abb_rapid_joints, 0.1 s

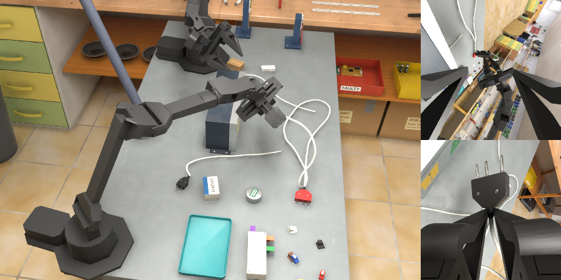R joints 51 29 66 15 49 85, 420 32 181, 23 59 -78, 58 56 59, 8. L joints 79 -15 124 -76 49 26, 281 128 258, 83 -41 -38, 48 15 87, 66. Camera 597 -1066 1107, -23 68 -69, 95 31 -1
T_ROB_R: MoveAbsJ [50.5,28.5,66.0,15.4,48.8,84.9], vmax, fine, tool0;
T_ROB_R: g_MoveTo 8.1;
T_ROB_L: MoveAbsJ [78.5,-14.9,123.8,-76.1,48.9,25.8], vmax, fine, tool0;
T_ROB_L: g_MoveTo 65.6;

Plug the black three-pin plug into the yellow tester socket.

T_ROB_R: MoveAbsJ [50.3,28.8,66.3,17.4,48.1,81.2], vmax, fine, tool0;
T_ROB_R: g_MoveTo 3.7;
T_ROB_L: g_MoveTo 65.2;
